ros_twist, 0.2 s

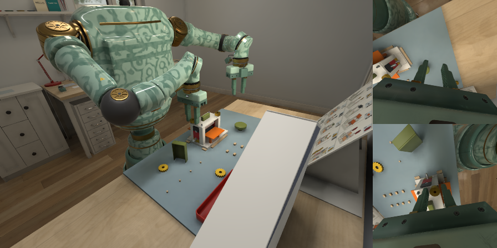R 325 44 121, 0 0 -100, -100 3 0, 32. L 369 333 161, 1 1 -100, 58 82 1, 34. Base. Camera 739 -423 450, -61 63 -49, 74 67 -7

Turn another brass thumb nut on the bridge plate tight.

right_twist: {linear: {x: 0.002, y: 0.001, z: -0.002}, angular: {x: 0.00, y: 0.00, z: -0.02}}
right_gripper: {position: 0.000}
left_twist: {linear: {x: 0.000, y: 0.000, z: 0.000}, angular: {x: 0.00, y: 0.00, z: 0.00}}
left_gripper: {position: 0.034}
cmd_vel: {linear: {x: 0.000, y: 0.000}, angular: {z: 0.00}}
